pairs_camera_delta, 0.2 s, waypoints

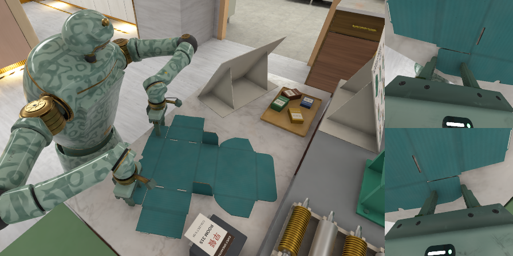R -195 223 748, 0 67 75, -17 74 -66, 57. L -140 1 968, 0 74 67, -17 66 -73, 57. Base. Camera 702, 0 -70 -71

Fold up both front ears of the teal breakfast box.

R: position x=+1 y=-11 z=-2 rotation rx=+2.5 ry=+0.0 rz=-0.7 grip=-1 | L: position x=+0 y=-3 z=-11 rotation rx=-3.0 ry=-0.4 rz=+0.4 grip=-1 | base forward=+0 left=+0 turn_left=+0.0
